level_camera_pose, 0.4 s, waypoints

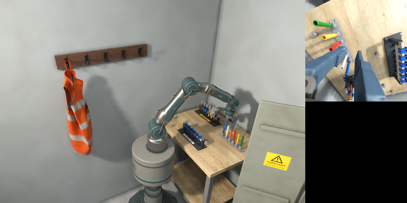R 596 1046 1434, -1 100 2, -99 -1 17, 27. Base. Camera 1218, 0 49 87, 100 0 0
R649762608499600502401499517027 B500500500

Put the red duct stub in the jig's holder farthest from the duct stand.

R664762608501600501409501459027
